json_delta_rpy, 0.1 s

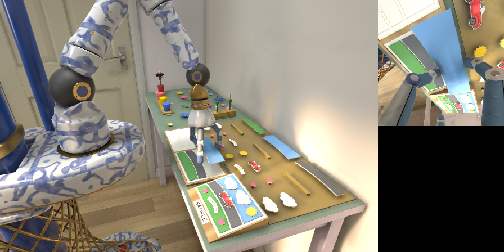R 419 -32 50, 1 -15 -99, 59 -80 13, 100, tips 0 -8 147, 47 28 147, -97 56 127. Base. Camera 191 -660 470, 25 86 -44, 96 -29 -3

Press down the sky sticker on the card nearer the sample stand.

{"arm": {"position": {"x": -2.0, "y": -1.8, "z": -3.8}, "grip": 0.70}}
